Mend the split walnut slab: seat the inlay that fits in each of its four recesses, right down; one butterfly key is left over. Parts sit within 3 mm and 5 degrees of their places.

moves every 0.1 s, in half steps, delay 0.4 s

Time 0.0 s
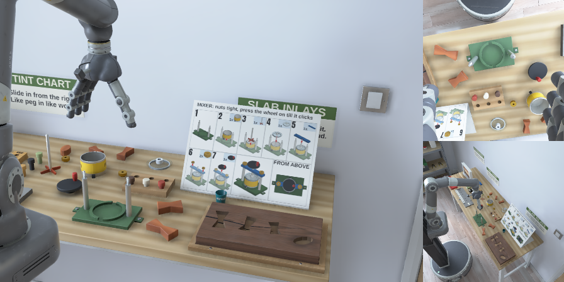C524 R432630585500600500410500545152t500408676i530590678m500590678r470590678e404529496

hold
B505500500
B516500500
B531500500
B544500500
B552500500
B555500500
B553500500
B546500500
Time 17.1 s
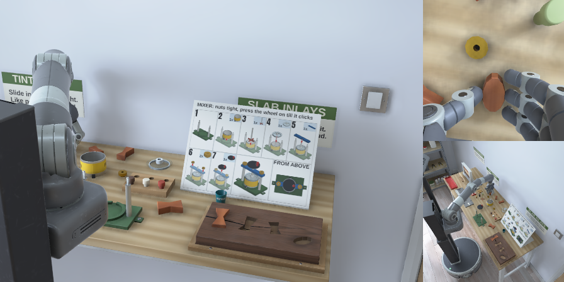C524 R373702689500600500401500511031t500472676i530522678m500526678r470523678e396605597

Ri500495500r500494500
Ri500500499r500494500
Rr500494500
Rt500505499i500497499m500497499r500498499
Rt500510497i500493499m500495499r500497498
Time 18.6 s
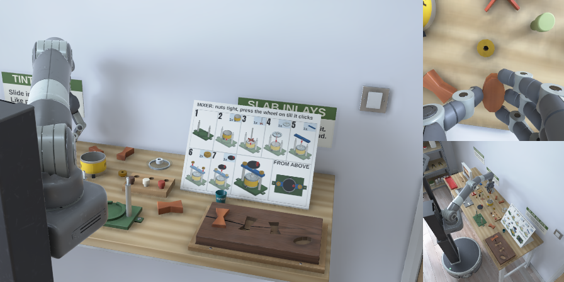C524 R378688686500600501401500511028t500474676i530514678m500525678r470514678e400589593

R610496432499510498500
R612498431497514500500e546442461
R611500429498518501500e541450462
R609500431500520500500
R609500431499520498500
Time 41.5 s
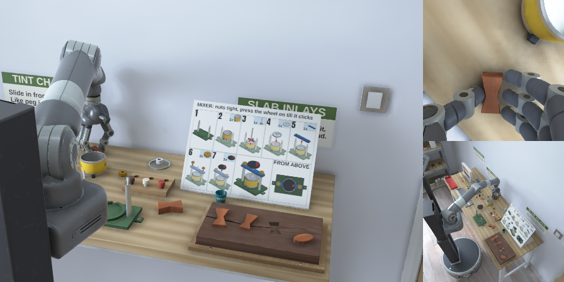C524 R401702687500600500423500436023t500475676i530523678m500522678r470523678e416596597

Rm500495500
Rt500501500i500499500m500499500r500499500
Rt500506498i500496499m500498499r500496499
Rt500512496i500494498m500495497r500494498
Rt500515495i500493498m500493497r500493498
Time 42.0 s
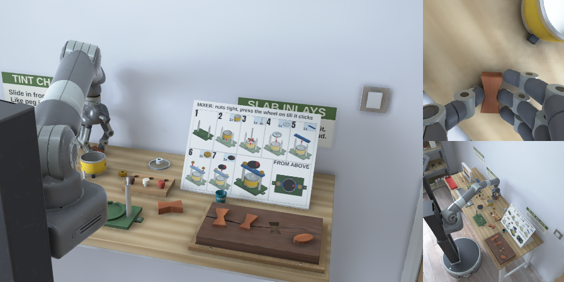C524 R401702687500600500423500436017t500475676i530522678m500515678r470522678e416596597

hold
R500492500i500493498m500492497r500493498
R500478500
R504456492
R509434479
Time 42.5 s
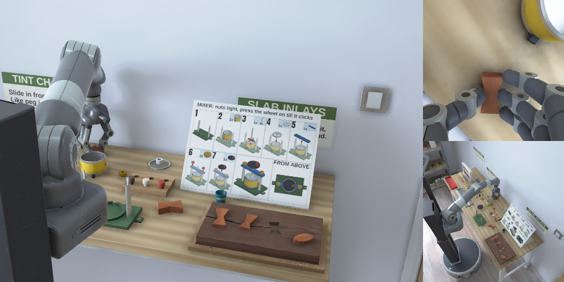C524 R401702687500600500423500436014t500478675i530520678m500514678r470520678e416596597

R520428459500504500500
R531438434500508500500
R540454414499514498500
R551470399499526498500
R558484393498536501500
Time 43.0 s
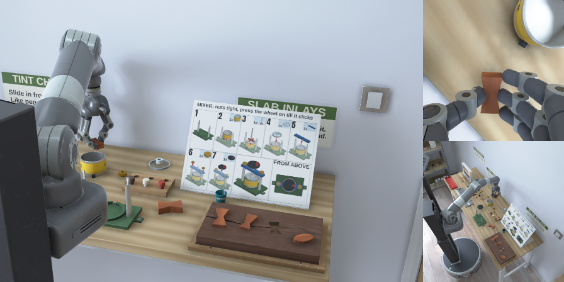C524 R403689683500600500423500437014t500478675i530520678m500514678r470520678e419583592

R563494392498548501500
R565498392497560500500e508434438
R567500393497572500500e500442442
R569500396498580501500e502450443
R576500398498586501500
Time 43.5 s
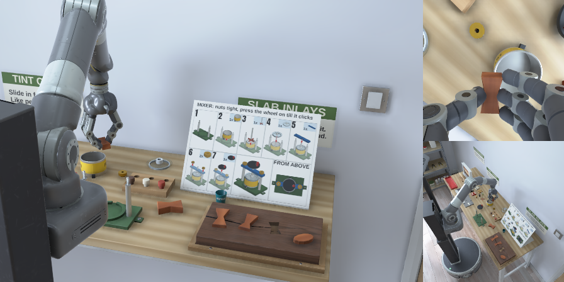C524 R419682653500600501406500467014t500478675i530520678m500514678r470520678e427556575

R579500401497588500500
R580500406497590500500
R581500407497590500500
R585500409497590500500
R591500412500590500500
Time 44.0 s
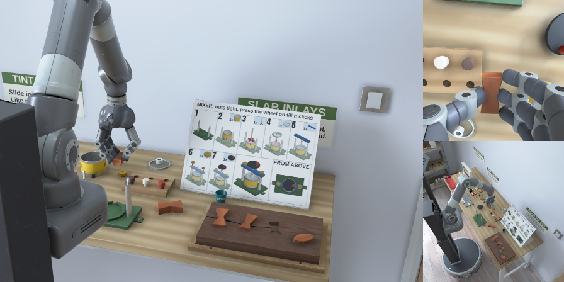C524 R440682624500600501411500545014t500478675i530520678m500514678r470520678e428542558

R595498417500590500500
R596498418497590500500
R597500423497590500500
R600502426499590498500
R602500429499590498500
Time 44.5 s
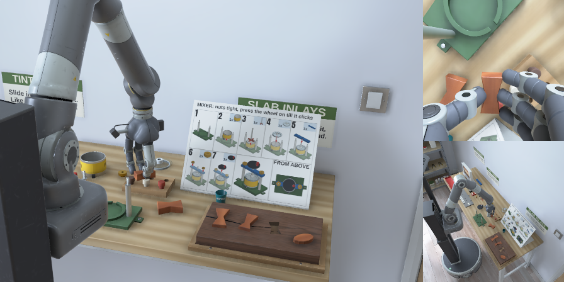C524 R465682600500600501478499598014t500478675i530520678m500514678r470520678e431536547

R605500432500590500500e525510511
R607500438500588500500
R610500441499586498500
R611500442499582498500
R614500445499574498500
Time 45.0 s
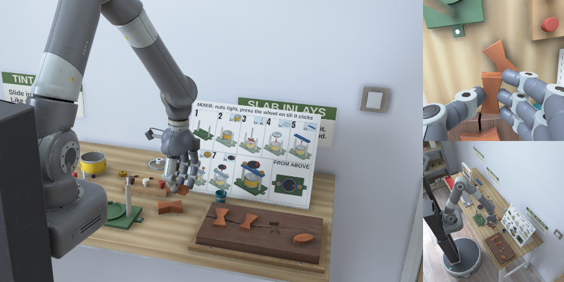C524 R490682582500600501555500584014t500478675i530520678m500514678r470520678e438537546

R615500450499562498500
R616500454500552500500
R616502457502542499500
R613504459500530497500
R602508466499518498500
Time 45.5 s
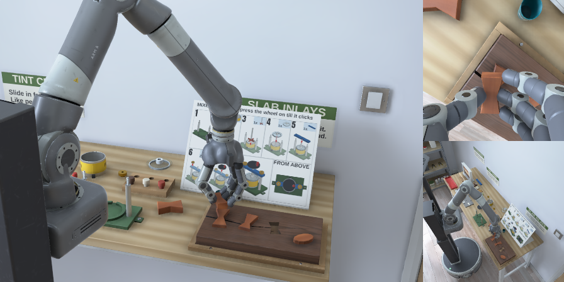C524 R522682566500600500597500524014t500478675i530520678m500514678r470520678e452545552

R584514476500508497500
R554516486500504497500
R528514492
hold
hold
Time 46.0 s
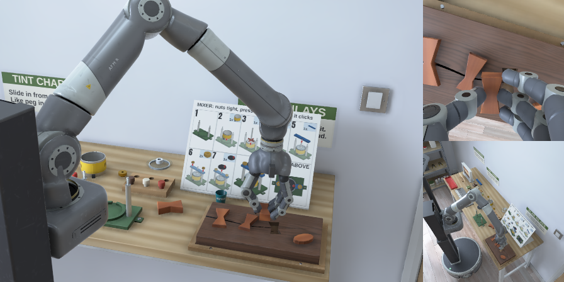C524 R551684556499600500600501498014t500478675i530520678m500514678r470520678e471558554

hold
hold
R500506503
R501514504
R500522506500498500500
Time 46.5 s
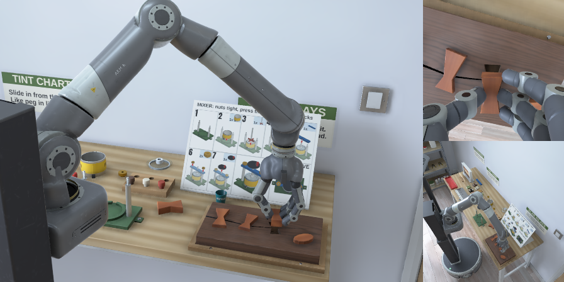C524 R554686555500600500600500497014t500478675i530520678m500514678r470520678e473560554

R500524506
R498518504
R500512500
R499510498
R500510500
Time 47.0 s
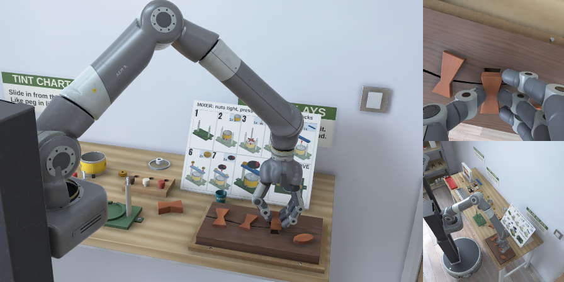C524 R554690556500600500600500498014t500478675i530520678m500514678r470520678e475562555

R500508500
R500508500
hold
hold
Rt500511496i500492497r500492498
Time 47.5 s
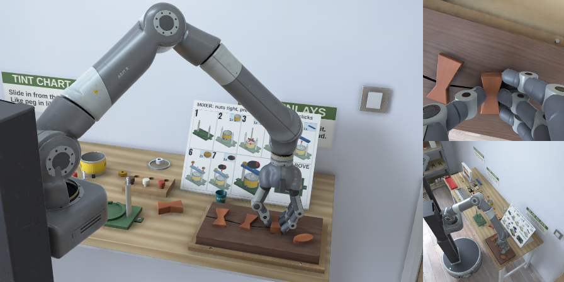C524 R554693557500600500600500498013t500478675i530520678m500514678r470520678e476564556

hold
R499506498502500499500
R499500498506500498500
R499494498510498497500e500486484
R499494498509498498500
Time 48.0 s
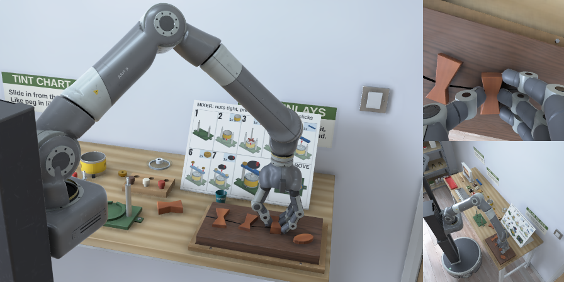C524 R555693557500600500600500498013t500478675i530520678m500514678r470520678e476564556

hold
R500500500
R500506500
R500508500
R500508500
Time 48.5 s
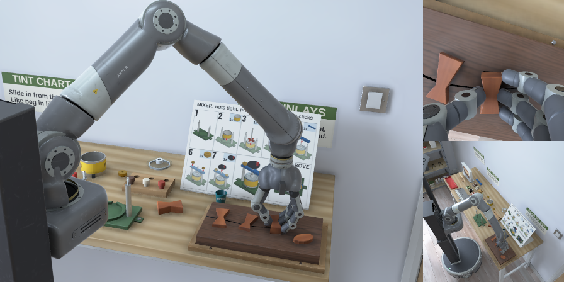C524 R554692556502600506600498499014t500477675i530520677m500514678r470520678e476561553

hold
hold
R500502500497500500500
R500498500494502500500
R500496500
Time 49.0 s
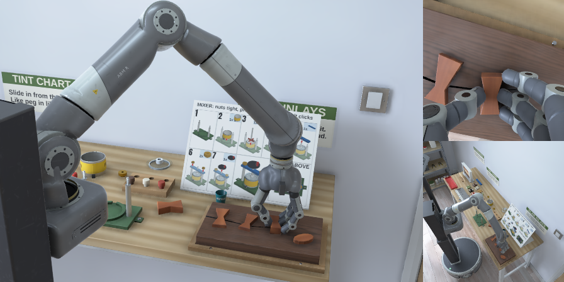C524 R554693556502600505600498499013t500478675i530520678m500514678r470520678e476562553

R500496500497500500500
R502500499
R500506500
R500508500
R500506500
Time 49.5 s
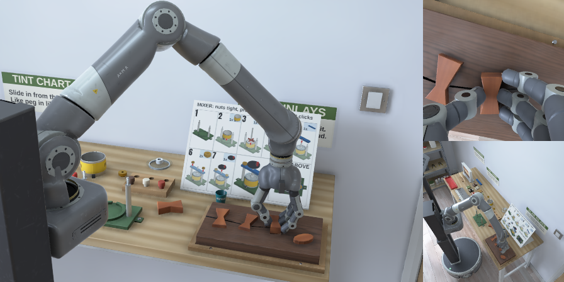C524 R554692556502600502600498498014t500477675i530520677m500514678r470520678e475562555

R498506501
hold
hold
Rt500506499i500496499m500496499r500496499
R498502501t500500499i500499500m500499500r500499500
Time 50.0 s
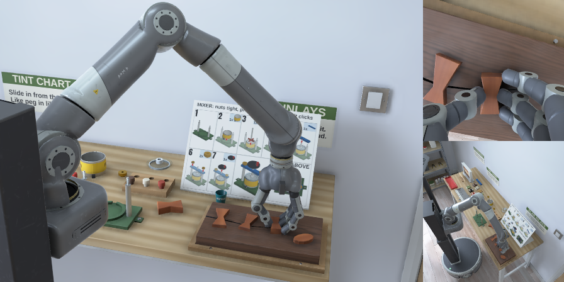C524 R555694556502600502600498498013t500477675i530520677m500514678r470520678e476563555

Rt500498500i500502500m500501500r500501500
R499500498t500497500i500503500m500503500r500503500
R499496498t500497500i500504500m500504500r500504500
R500488500t500492500i500508500m500512500r500509500
R500468500t500487500i500512500m500518500r500513500
R497446500498500501500t500490500
R489416496
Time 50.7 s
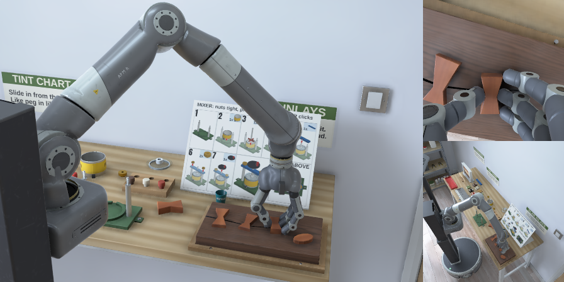C524 R554694556502600502600498498018t500475675i530523678m500517678r470522678e476563555

R479396494497500503500
R468398488
R464414486
R470440489
R479466491
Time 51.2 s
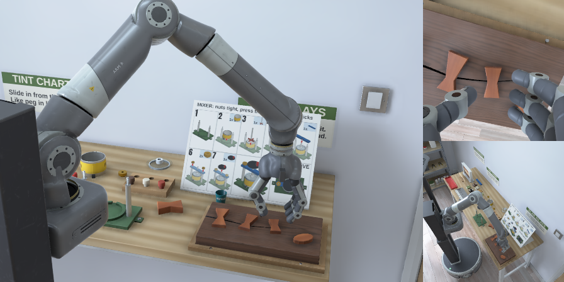C524 R553679556502600501600498498048t500463675i530535678m500534678r470535678e468554552

R489486496
hold
R500500500500500503500
hold
hold
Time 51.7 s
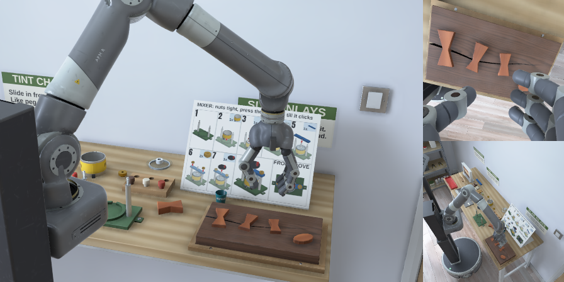C524 R545661553501600501600499498049t500463675i530535678m500535678r470536678e458544546

hold
hold
hold
hold
hold
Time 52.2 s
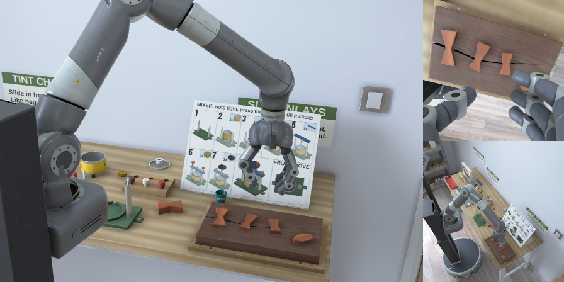C524 R545661553500600500600500498049t500463675i530535678m500535678r470536678e459545547

hold
hold
hold
hold
hold
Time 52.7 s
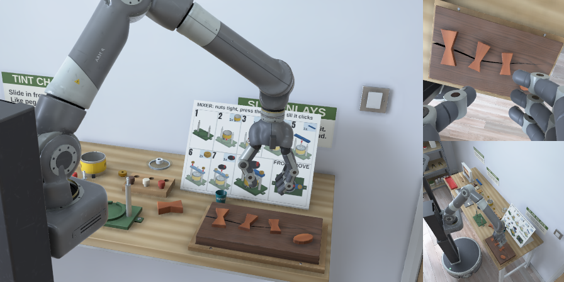C524 R545661553500600500600500498049t500463675i530535678m500535678r470536678e459545547

hold
